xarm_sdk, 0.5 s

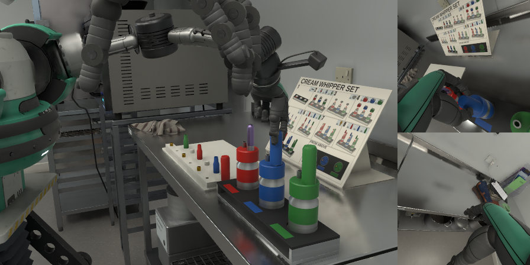R 339 -403 398, -1 0 -100, 98 -19 -1, 96, tips 15 -12 123, 21 106 124, 4 106 125, -13 107 122, -28 104 102. L 560 104 207, 0 0 -100, -42 -91 0, 22, tips 15 -28 125, 24 -64 126, 6 -65 125, -10 -40 66, -21 -39 60. Base. Camera 351 -692 426, 5 97 -25, 100 -6 -3
right.set_servo_cartesian([339.2, -403.4, 397.6, -179.6, 0.2, 79.0])
right.set_gripper_position(850)
right.move_thumb(15.0, -12.0, 123.1)
right.move_index(21.1, 105.6, 124.2)
right.move_middle(4.0, 106.3, 125.3)
right.move_ring(-12.5, 106.7, 121.6)
right.move_little(-28.1, 104.4, 102.2)
left.set_servo_cartesian([559.8, 104.0, 207.3, 179.9, 0.2, -25.0])
left.set_gripper_position(191)
left.move_thumb(15.0, -27.6, 124.8)
left.move_index(24.3, -63.5, 126.2)
left.move_middle(6.5, -64.7, 125.4)
left.move_ring(-9.7, -40.0, 66.2)
left.move_little(-21.1, -39.5, 59.7)
base.move(0.0, 0.0, 0.0)

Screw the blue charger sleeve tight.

left.set_servo_cartesian([559.8, 104.0, 199.9, 179.9, -0.2, -70.3])
left.set_gripper_position(33)
left.move_thumb(17.2, -53.4, 115.7)
left.move_index(22.1, -49.2, 120.7)
left.move_middle(5.9, -54.1, 121.0)
left.move_ring(-9.6, -40.0, 62.1)
left.move_little(-21.1, -39.5, 56.7)
